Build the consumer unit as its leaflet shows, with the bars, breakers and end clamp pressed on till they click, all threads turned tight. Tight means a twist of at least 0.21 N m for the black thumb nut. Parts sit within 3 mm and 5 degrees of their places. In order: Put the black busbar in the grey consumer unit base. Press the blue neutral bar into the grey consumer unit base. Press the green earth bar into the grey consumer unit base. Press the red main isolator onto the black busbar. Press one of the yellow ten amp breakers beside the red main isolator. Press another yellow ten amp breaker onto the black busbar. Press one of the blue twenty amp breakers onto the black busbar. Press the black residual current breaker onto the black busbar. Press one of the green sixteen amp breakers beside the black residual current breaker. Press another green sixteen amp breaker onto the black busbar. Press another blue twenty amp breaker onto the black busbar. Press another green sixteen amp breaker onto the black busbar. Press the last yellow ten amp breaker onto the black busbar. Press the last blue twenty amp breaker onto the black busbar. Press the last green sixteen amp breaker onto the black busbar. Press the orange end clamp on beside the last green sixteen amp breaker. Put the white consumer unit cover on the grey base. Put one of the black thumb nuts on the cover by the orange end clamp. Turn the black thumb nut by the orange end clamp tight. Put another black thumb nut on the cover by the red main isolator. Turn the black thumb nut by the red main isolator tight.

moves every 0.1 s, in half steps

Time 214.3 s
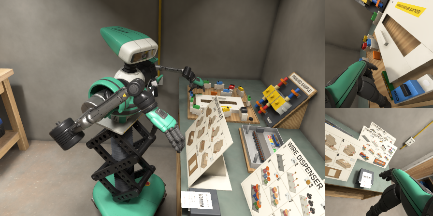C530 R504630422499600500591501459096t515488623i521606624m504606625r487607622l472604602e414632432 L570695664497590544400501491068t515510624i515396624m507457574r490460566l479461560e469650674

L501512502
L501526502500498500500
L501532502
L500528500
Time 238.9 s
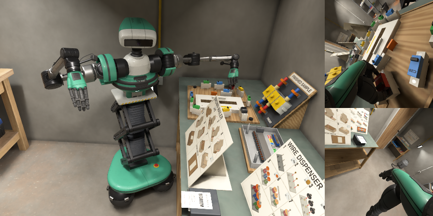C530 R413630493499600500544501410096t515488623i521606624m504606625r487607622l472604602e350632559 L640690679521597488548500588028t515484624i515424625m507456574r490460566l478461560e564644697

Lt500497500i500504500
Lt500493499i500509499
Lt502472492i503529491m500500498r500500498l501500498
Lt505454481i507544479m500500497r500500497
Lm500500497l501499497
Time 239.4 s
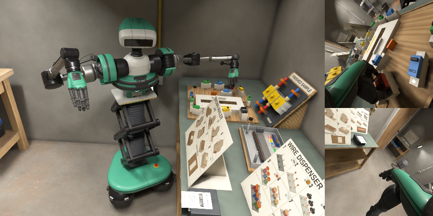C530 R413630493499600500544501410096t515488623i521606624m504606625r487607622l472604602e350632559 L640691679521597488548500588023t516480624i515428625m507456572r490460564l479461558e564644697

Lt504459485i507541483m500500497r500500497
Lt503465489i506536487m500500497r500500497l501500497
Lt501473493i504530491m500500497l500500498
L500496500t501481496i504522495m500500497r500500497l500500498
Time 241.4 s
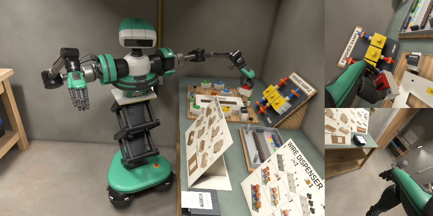C530 R413630493499600500544501410096t515488623i521606624m504606625r487607622l472604602e350632559 L645662614512597521415499553025t515481624i516427626m507455563r490457556l478458551e571633689

L513500376500418500500t501481496i501519495
L513498384502422499500t501483497i502518496
L509498408502436499500t501486498i503515497
L505498435502454499500t501488498i502513497
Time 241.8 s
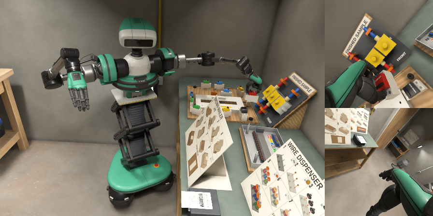C530 R413631493499600501544501410096t515488623i521606624m504606625r487607622l472604602e350632559 L647662593501597524400499506026t515482625i516427626m507455563r490457556l478458551e583631661

L502498470502474499500t500488498i501512497
L502498490t501487498i501513497
L501498502t501484497i502515497
Lt501481496i502519496
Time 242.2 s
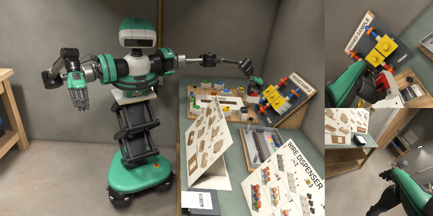C530 R413630493499600500544501410096t515488623i521606624m504606625r487607622l472604602e350632559 L647662590499597524400500499026t515482625i515427625m507455563r490457556l478458551e584630653

Lt501480496
Li502519495 B505497494
Lt501482497i502518496 B514493483
Lt501485497i502515496 B524487472
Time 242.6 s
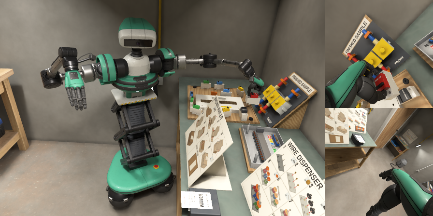C530 R409629493499600500542500409096t515488623i521606624m504606625r487607622l472604602e349632558 L646662582500597524400500502026t515482625i515428625m507455563r490457556l478458551e584630648

Lt501486498i502514497 B531484464
Lt501487498i502513498 B534481461
Lt501486497i502514497 B533482461
Lt501484497i502515497 B528485467
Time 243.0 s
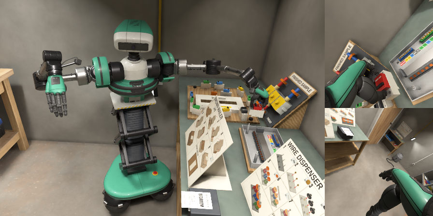C530 R393631481499600501532501405096t515488623i521606624m504606625r487607622l472604602e341632555 L638663545503597525401500513026t515482624i516427626m507455563r490457556l478458551e584630620

Lt501486498i501514497 B520490476
Lt501485497i501515496 B510495488
hold
L502498508
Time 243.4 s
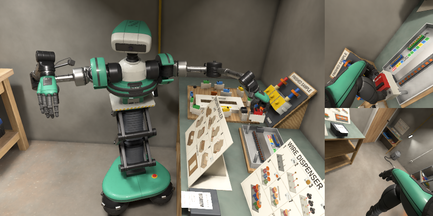C530 R388631479499600501529501404096t515488623i521606624m504606625r487607622l472604602e337632554 L635662535504597525401500516026t515482624i515428625m507455563r490457556l478458551e584630608

Lt501481496i502517496
Lt501477495i503521494
Lt501476495i503522494
Lt501477495
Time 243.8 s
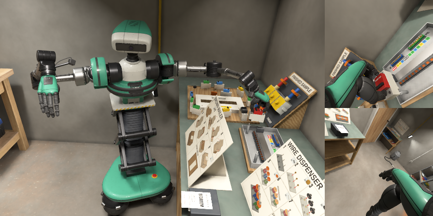C530 R388631479499600501529501404096t515488623i521606624m504606625r487607622l472604602e337632554 L635663536504597524401500516025t515482624i515428625m507455563r490457556l478458551e584630608

hold
hold
Lt501479496i502520495
hold
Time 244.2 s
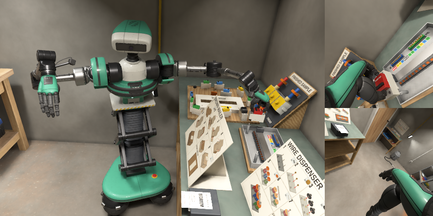C530 R388630480499600501529501404096t515488623i521606624m504606625r487607622l472604602e337632554 L635662536504597524401500516026t515482624i515428625m507455563r490457556l478458551e584630608

L507500496
L526504489501498497500t501480496i502519495
L544516484t501482496i502518496
L553536480501496497500t501483497i502517497
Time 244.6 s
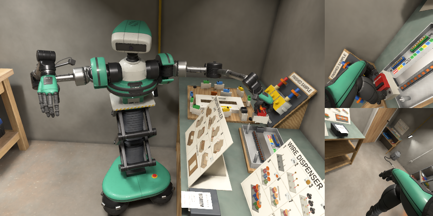C530 R388630480499600501529501404096t515488623i521606624m504606625r487607622l472604602e337632554 L641665534504597525401500515026t515482624i514428625m507455563r490457556l478458551e583630605

L545556484t501484497i503516497
L525572492t501485498i503515497
L510574502t500488498i502512497
L501562506t500490499i501511498
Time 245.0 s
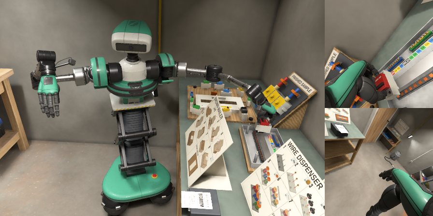C530 R388630479499600501529501404096t515488623i521606624m504606625r487607622l472604602e337632554 L646679532504597525401501514026t515482625i515428626m507455563r490457556l478458551e583634601

L500544504499500498500i501510498
L499530503t501487498i501513498
L500518500t501485497i501513497
L498506501
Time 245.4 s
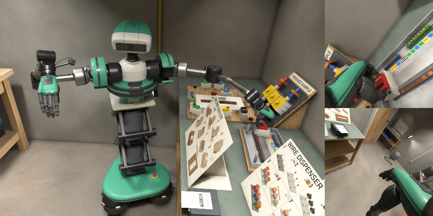C530 R388630479499600501529501404096t515488623i521606624m504606625r487607622l472604602e337632554 L646685533505597525401502514026t515482624i515428626m507455563r490457556l478458551e583636602

L498500501t501488498i502512497
Lt501487498i502513497
Lt501484497i502516496
L500504500t501477495i502522494
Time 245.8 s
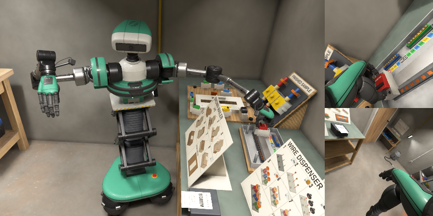C530 R388630480499600501529501404096t515488623i521606624m504606625r487607622l472604602e337632554 L646685533505597525401502514026t515482624i515428625m507455563r490457556l478458551e583636602

L500516500t502477495
L500528500
L500536500t503479496i503521495
L503540501i503520495
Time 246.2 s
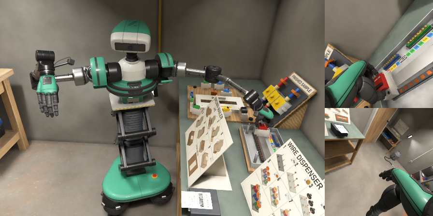C530 R387630480500600500529501404096t515488623i521606624m504606625r487607622l472604602e337632554 L645686533506597524401503513025t512481624i514427625m507455563r490457556l478458551e583637602

L504540500
L503530501
L504506503
L504490503t505478495i504524494
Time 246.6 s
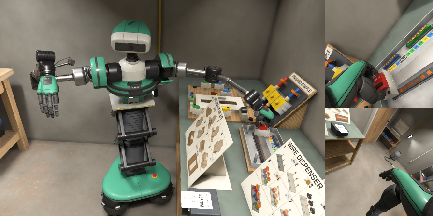C530 R388631480499600501529501404096t515488623i521606624m504606625r487607622l472604602e337632554 L646686533505597525401501513025t513481624i514427625m507455563r490457556l478458551e583637601

L503488501
Lt503478495i504521495
Lt502480496i503518496
Lt501481496i502516496
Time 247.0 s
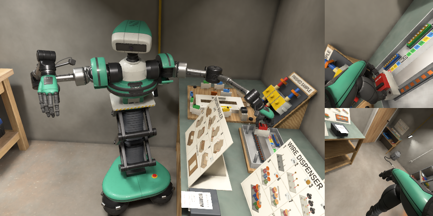C530 R388630480499600501529501404096t515488623i521606624m504606625r487607622l472604602e337632554 L646685533505597525401502514026t515482624i516428625m507455563r490457556l478458551e583637602

Lt500489498i500510498
Lt500498500i500502500
Lt500501500i500499500
Lt500501500i500499500
Lt500501500i500498500
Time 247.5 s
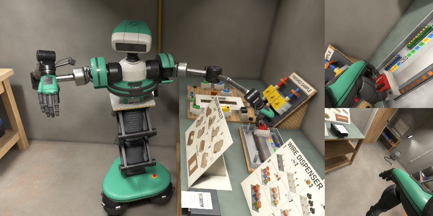C530 R388630480499600501529501404096t515488623i521606624m504606625r487607622l472604602e337632554 L646684533505597525401502514029t514485625i515426626m507455563r490457556l478458551e583636602

Lt500502500i500498500
Lt500506500i500492500m500501503r500501502l500501502
Li500492500m500501507r500501504l501502503
Lt501503500m500502507r500503505l501502505
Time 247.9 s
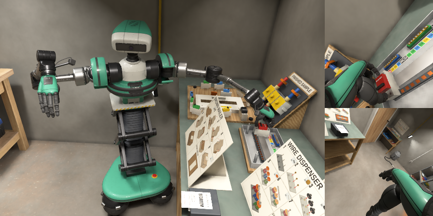C530 R388630479499600501529501404096t515488623i521606624m504606625r487607622l472604602e337632554 L646684533505597525401502514037t514490625i515418626m507456568r490459559l479460553e583636602

Lm500500506r500501506l500501504
Lm500500505
Lr500499503l500500502
L500492500r500500502
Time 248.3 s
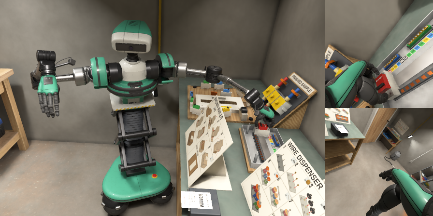C530 R388630479499600501529501404096t515488623i521606624m504606625r487607622l472604602e337632554 L646685533505597525401502514038t515490625i515417626m507457573r490459564l478460557e583636602

L500470500r500500502l500500502e500484500
L502440504500508500500l500500502
L505408513498530501500
L508400525496552502500
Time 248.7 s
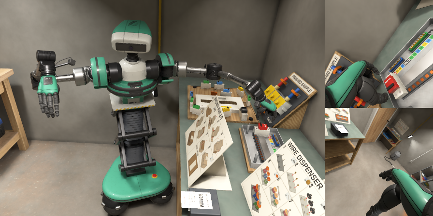C530 R388631479499600501529501404096t515488623i521606624m504606625r487607622l472604602e337632554 L647671534508597524404501527038t515490625i515417626m507457574r490459566l478461559e583633605

L509418531493570504500
L509452536493580504500
L506480538493582504500
L502494539494582505500
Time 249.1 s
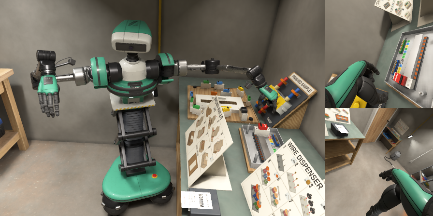C530 R388630480499600501529501404096t515488623i521606624m504606625r487607622l472604602e337632554 L648662540514598515426501568038t515490625i515417626m507457574r490459566l478460559e584631622

L494500541495582507500
L487500545496584506500
L478502549496584506500
L472502555497582508500
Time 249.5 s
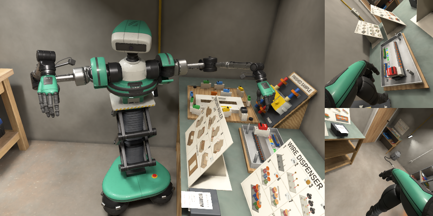C530 R388630480499600501529501404096t515488623i521606624m504606625r487607622l472604602e337632554 L645662549515599503483500599038t515490625i515417626m507457574r490459566l478460559e582631632

L461500560498582510500
L451500563500584509500
L442502568502584508500
L433504572505584509500e499504512
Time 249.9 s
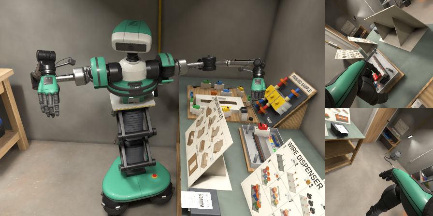C530 R388630480499600501529501404096t515488623i521606624m504606625r487607622l472604602e337632554 L635662562509599496539500592038t515490625i515417626m507457574r490459566l478460559e581631636

L425506574506584508500e497508515
L418516578508582507500e492508524
L413532580508582507500
L413550580510580506500
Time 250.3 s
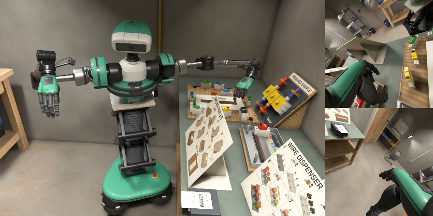C530 R388630480499600501529501404096t515488623i521606624m504606625r487607622l472604602e337632554 L618666578503600496583499556038t515490625i515417626m507457574r490459566l478460559e579632642

L417564576509574504500
L431572562509560504500
L458568537506534504500
L483554515504514503500
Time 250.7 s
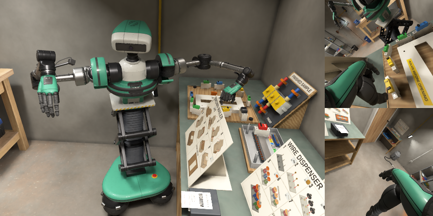C530 R388630480499600501529501404096t515488623i521606624m504606625r487607622l472604602e337632554 L607679588501600499597499524038t515490625i515417626m507457574r490459566l478460559e575632650

L497530504
hold
hold
L498500501
L500506500
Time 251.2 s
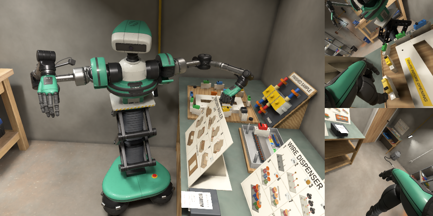C530 R388630480499600501529501404096t515488623i521606624m504606625r487607622l472604602e337632554 L606682589501600500597500523038t515490625i515417626m507457574r490459566l478460559e575632650

L504524500
L507538501501498502500
L505544502
L503536501
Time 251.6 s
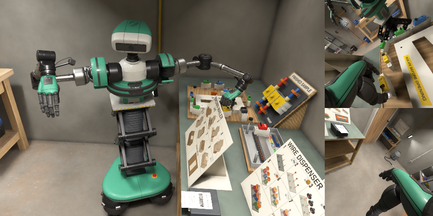C530 R388630480499600501529501404096t515488623i521606624m504606625r487607622l472604602e337632554 L607687589500600500597500524038t515490625i515417626m507457574r490459566l478460559e576632649

L500520500
hold
hold
Lt500496500i500504500
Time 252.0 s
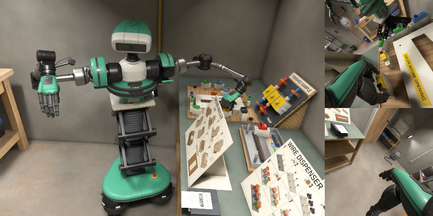C530 R388630480499600501529501404096t515488623i521606624m504606625r487607622l472604602e337632554 L607691589500600500597500524038t515490625i515417626m507457574r490459566l478460559e576632648

Lt500490500i500509500
Lt500496500i500504500l501500500
Lt501477496i502522496m500500498r500500498l501500499
Lt503458485i505541484m500500497r500500497l501500497
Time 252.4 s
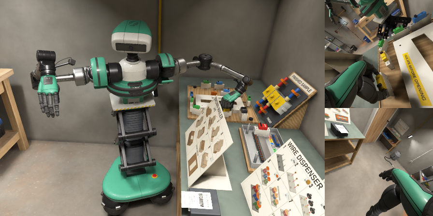C530 R388630480499600501529501404096t515488623i521606624m504606625r487607622l472604602e337632554 L607691589500600500597500524024t516481624i516426625m507457573r490459565l479460559e576632648

Lt506448475i508549474m500500497
Lt505452478i506546477m500500497r500500497l501500497
Lt506455481i506545479m500500497r500500497
Lt504464486i505542484m500500497l500500498
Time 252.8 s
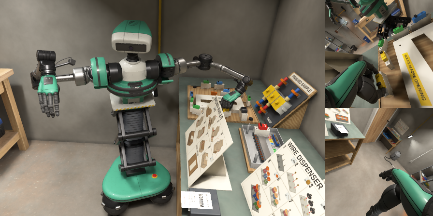C530 R388630480499600501529501404096t515488623i521606624m504606625r487607622l472604602e337632554 L607691589500600500597500524021t515476624i515424625m507457569r490460561l479460555e576632648

Lt504469489i505538487m500500497r500500497l500500498
L500490500t503475493i504532492m500500497l500500498
L500468500t502481495i503526494m500500497r500499497l500499498e499506503
L500438500t500485496i503520496m500500497l500499498
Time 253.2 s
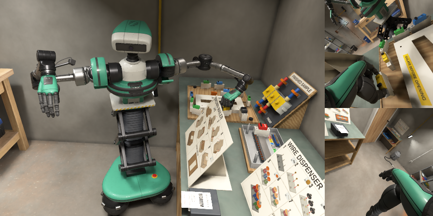C530 R388630479499600501529501404096t515488623i521606624m504606625r487607622l472604602e337632554 L607687589500600500597500524023t516479624i515426625m507456565r490459558l479460553e576632649

L500406500499498498500t500488498i502514498r499499498l500499498
L504390491500486500500t500490498i501511498m500499498r499499498
L517394471501462502500t500487498i502515498l500499499
L527418452501438502500t501481496i502518496r500498499
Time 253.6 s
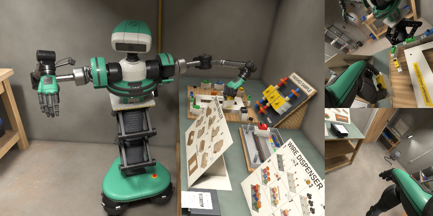C530 R388630480499600501529501404096t515488623i521606624m504606625r487607622l472604602e337632554 L610666585500600500591500541025t515481624i515426626m507456563r490458556l478459551e576632648

L534452440501424502500t501476494i502524494m500499500
L536480434501418502500i502522494
L537494432500416500500t501478495i502521495
L537498432499416498500t501480496i503519496
